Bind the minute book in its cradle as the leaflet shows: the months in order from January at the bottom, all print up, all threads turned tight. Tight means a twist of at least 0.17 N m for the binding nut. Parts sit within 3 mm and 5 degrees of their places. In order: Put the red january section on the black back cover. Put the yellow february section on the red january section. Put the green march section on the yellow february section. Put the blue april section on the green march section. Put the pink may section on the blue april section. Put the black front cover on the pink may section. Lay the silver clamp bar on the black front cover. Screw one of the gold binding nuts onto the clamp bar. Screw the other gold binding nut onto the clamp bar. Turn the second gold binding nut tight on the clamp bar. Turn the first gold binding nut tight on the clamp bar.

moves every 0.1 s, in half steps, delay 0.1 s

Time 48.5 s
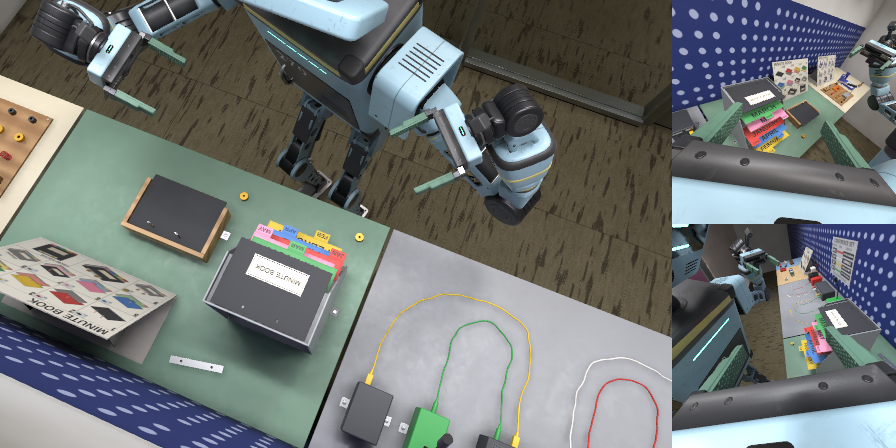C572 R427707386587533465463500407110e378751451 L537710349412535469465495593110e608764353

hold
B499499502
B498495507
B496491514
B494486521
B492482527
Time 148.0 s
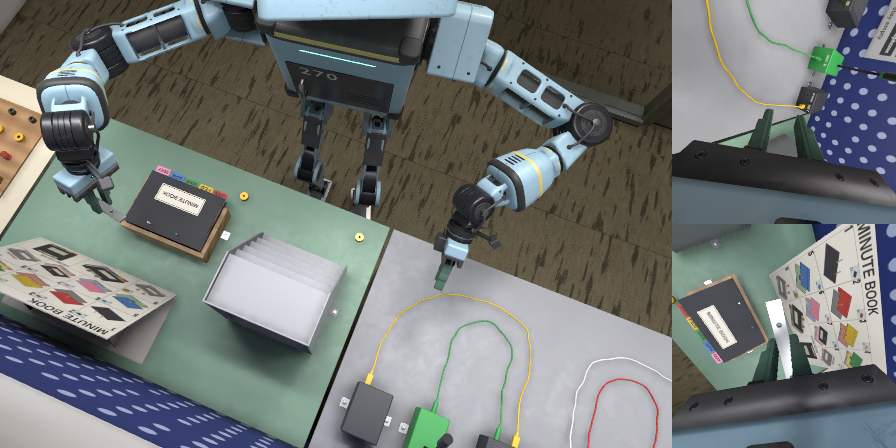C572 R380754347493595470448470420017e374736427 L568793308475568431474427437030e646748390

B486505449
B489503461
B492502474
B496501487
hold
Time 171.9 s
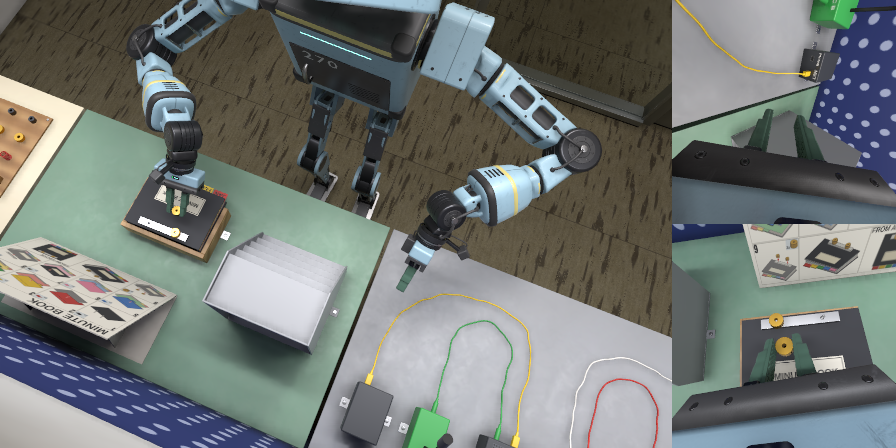C572 R403803357477577441405494530023e388772458 L549793307465568436465427442030e637748374

R423512505482510497500
R452508503490506498500
R477504501496504499500
hold
hold
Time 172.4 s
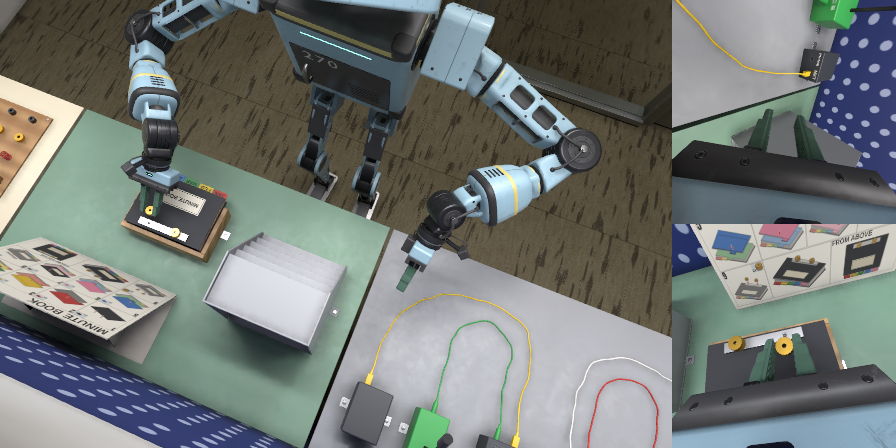C572 R388805358474571435407500537023e385771469 L549793307465568436465427442030e637748374

hold
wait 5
R495502489
R489504478
R488504472
R491504474
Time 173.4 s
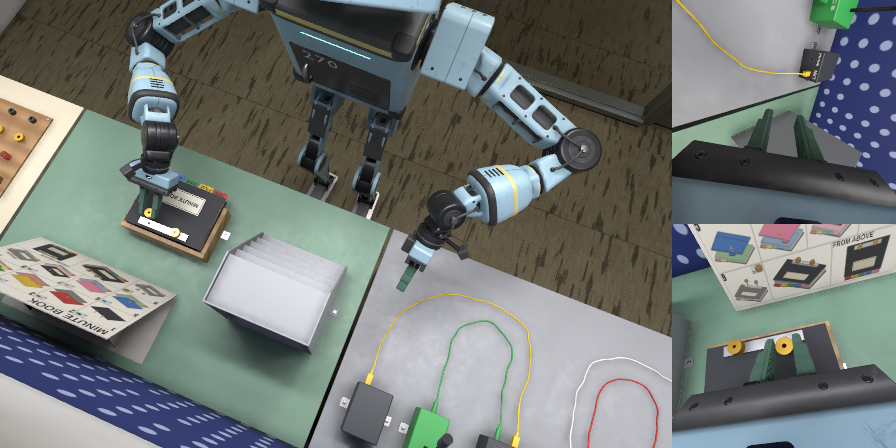C572 R387806356473571435407500538023e386771467 L549793307465568436465427442030e637748374

R494506484
R499506494
R500506500
R499508502
R499510502
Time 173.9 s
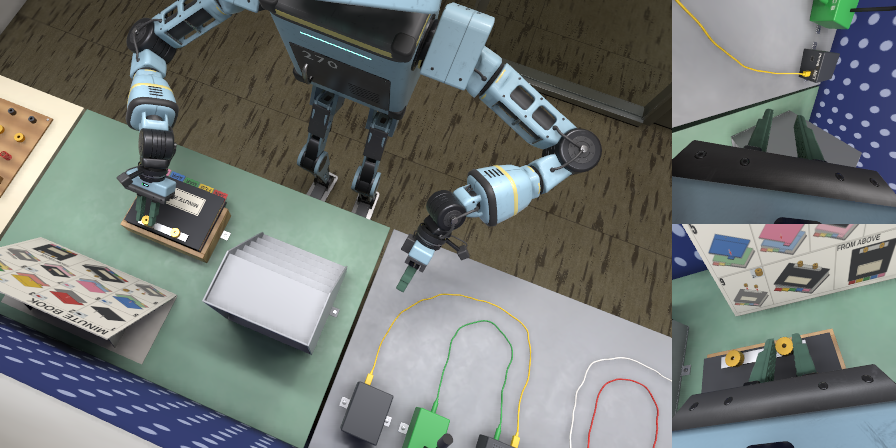C572 R385807352473571435407500537023e387773464 L549793307465568436465427442030e637748374

R500510500
R500508500
hold
R502502501
hold
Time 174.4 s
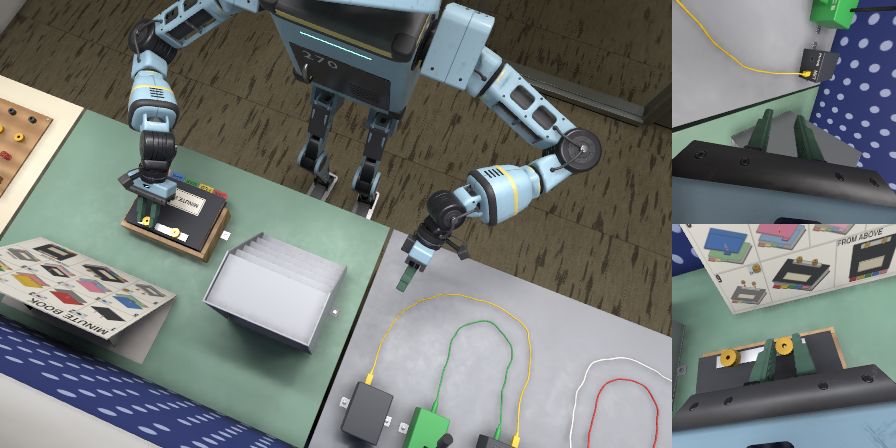C572 R385809352473571435407500537023e387773464 L549793307465568436465427442030e637748374

hold
hold
hold
R500500500500500500510
R500500500500500500508
hold
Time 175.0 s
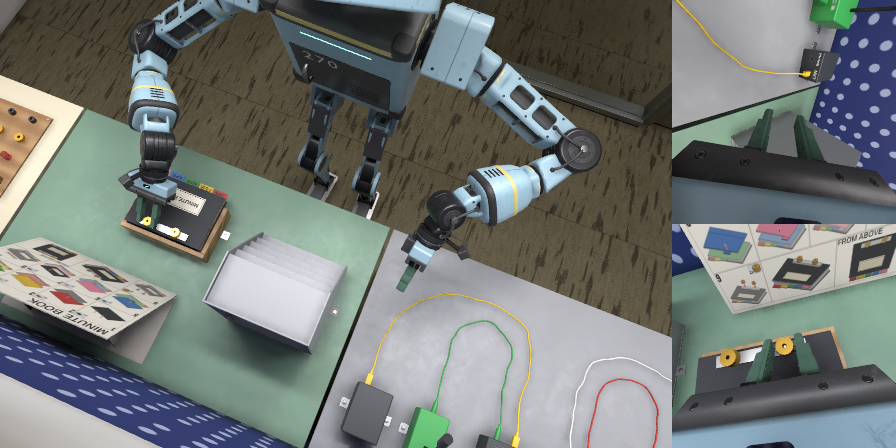C572 R385809352473571435407500538031e387773464 L549793307465568436465427442030e637748374

R500500500
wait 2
R501488503
R504476505e491484503
R503470507501500498500
R501474506504494501500
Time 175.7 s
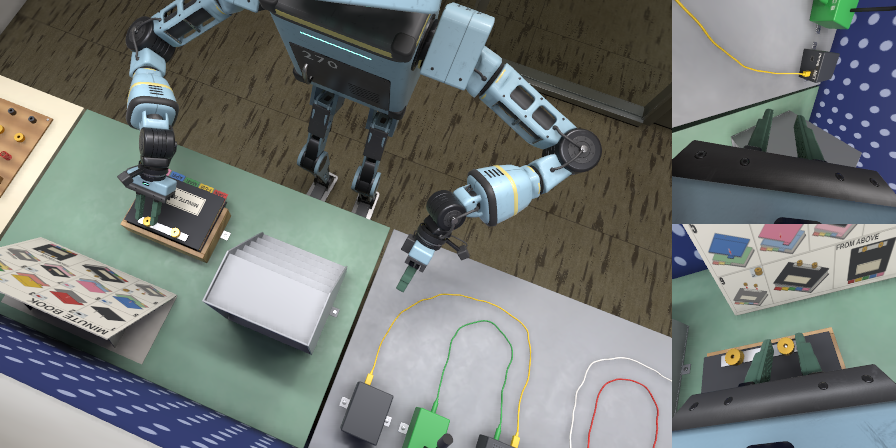C572 R386805353474571435407500537031e386771464 L549793307465568436465427442030e637747374

R499480502521466519500
R496484499536438539500
R494484501542424541500
R494484501541420536500
R494482501539418532500
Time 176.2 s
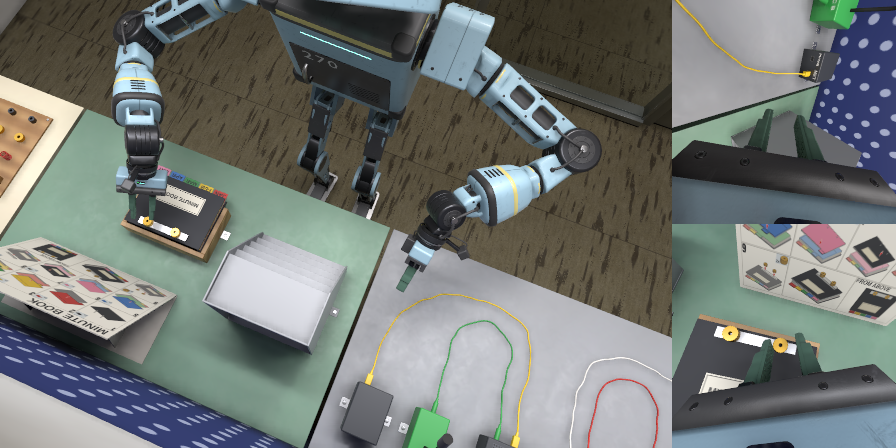C572 R385801354483581444405472489031e383763461 L549793307465568436465427442030e637748374

R496484499537416528500e495456462
R497484498536414525500e495448458
R497488498536408525500e498434450
R498496499535406524500e506442446
R501506498536404525500
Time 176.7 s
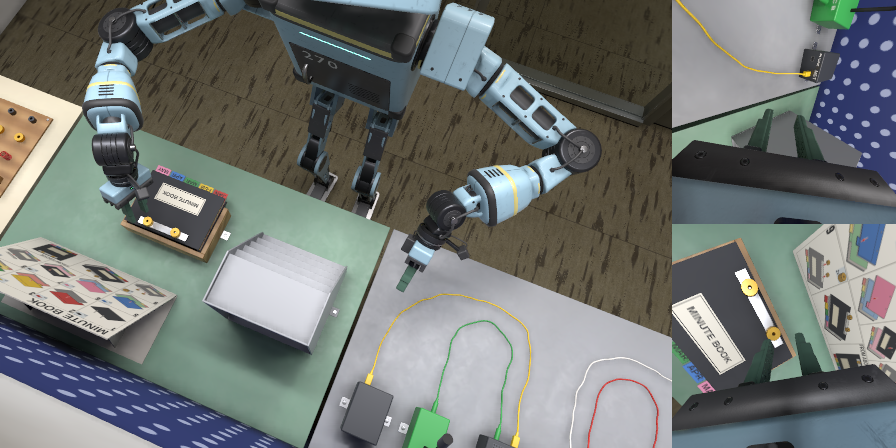C572 R384797353499595470464471411031e382746447 L549793307465568436465427442030e637747374

R507524500537404523500
R510528500535402517500
R507524500529400511500
R506518502523398506500
R503512502514396505500
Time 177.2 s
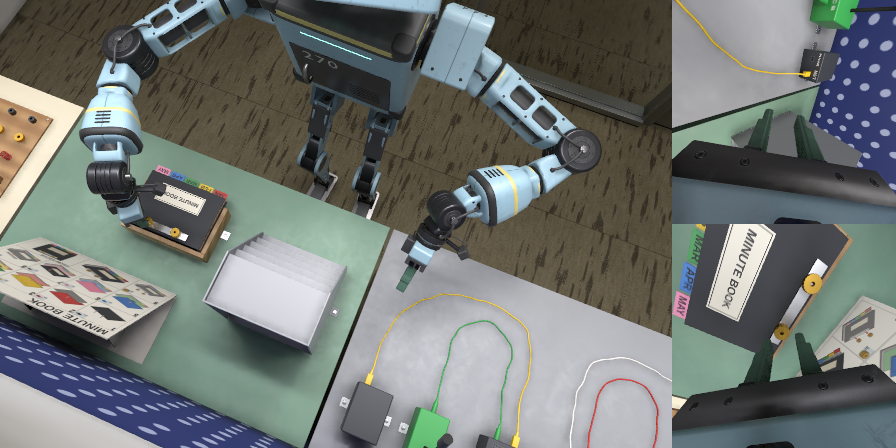C572 R385803353500600496546496411031e388744434 L549793307465568436465427442030e637748374

R502506501506394502500
R500502500502408501500
R500500500500448500500
hold
hold
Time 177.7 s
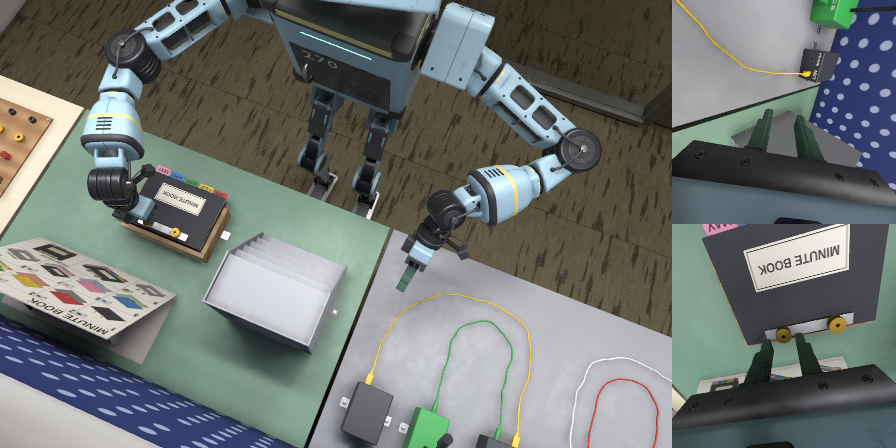C572 R386804354500600500593500464031e390743430 L549793307465568436465427442030e637748374

hold
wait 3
R501508498500494500500
R501518498500490500500
R500526500500488500500
R500526500500488500500
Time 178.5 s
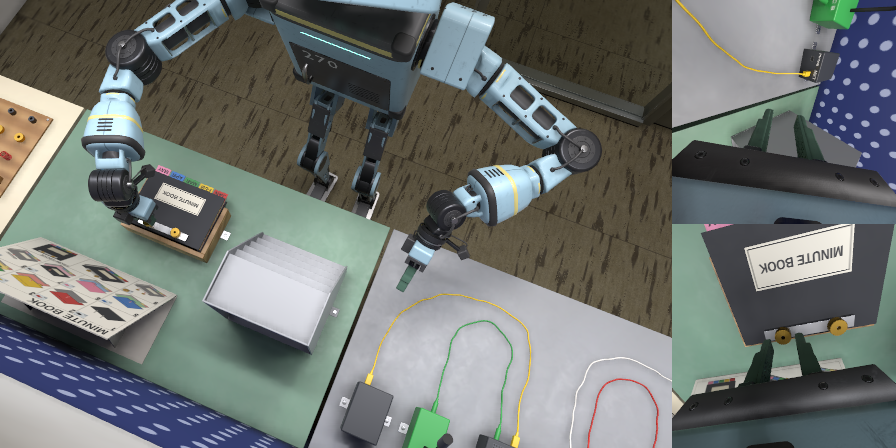C572 R386806353500600500595500467031e390744430 L549793307465568436465427442030e637747374

R500524500500488500500
R500518500500488500500
R500510500502488501500
R500504500500490500500
R500500500
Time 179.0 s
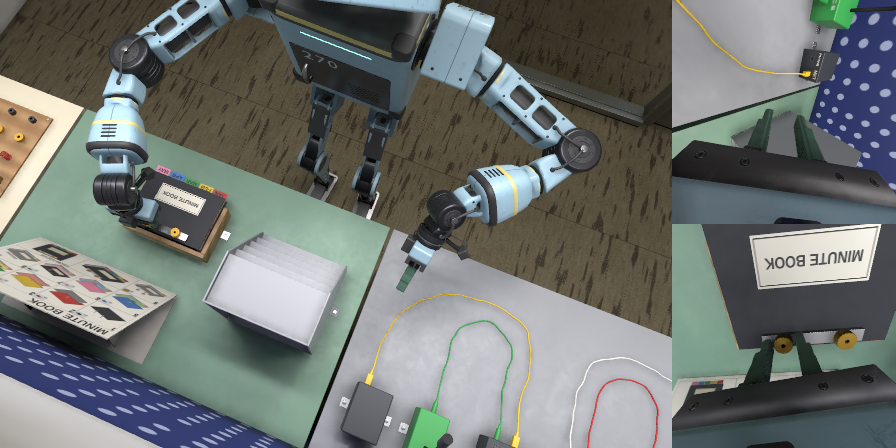C572 R386811353500600500598500480031e391746429 L549793307465568436465427442030e637747374

R499500502500498500500
hold
R501500498500500500468
hold
hold
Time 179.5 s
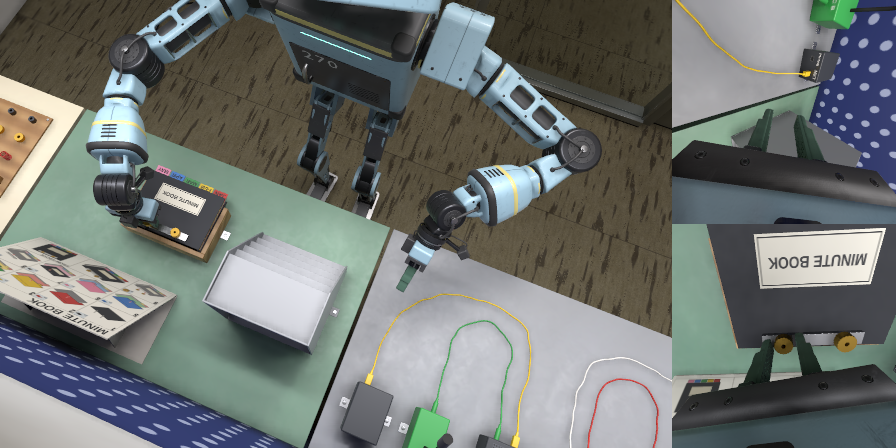C572 R386811353500600500598500481024e391746429 L549793307465568436465427442030e637748374

hold
R502500501500526500500
R502500501500570500500
R502500501500600500500
R502500501498608499500
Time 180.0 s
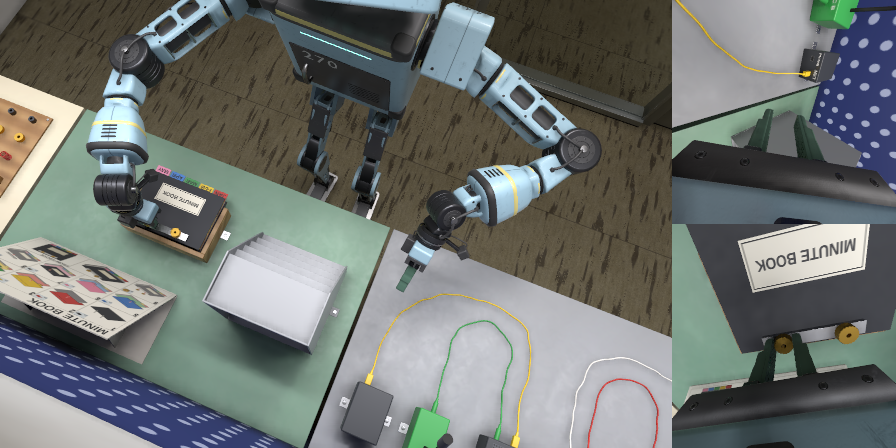C572 R386811353500600500591500458024e391747430 L549793307465568436465427442030e637748374

R502500501498610499500
R503500499498610499500
R503500499499610497500
R503500499499610497500
R503500499498612499500
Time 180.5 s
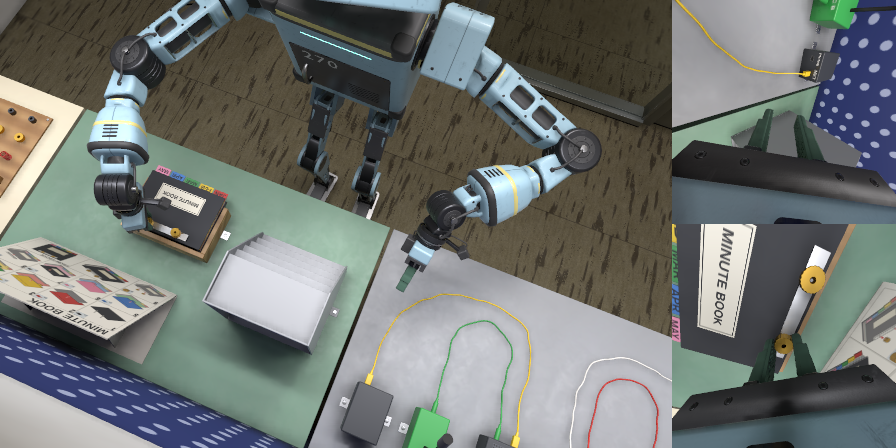C572 R386811354500600500511500401024e391748430 L549793307465568436465427442030e637747374

R503500499498610499500
R501498498498610499500
R501498498498610499500
R501498498498612499500
R501498498498610499500
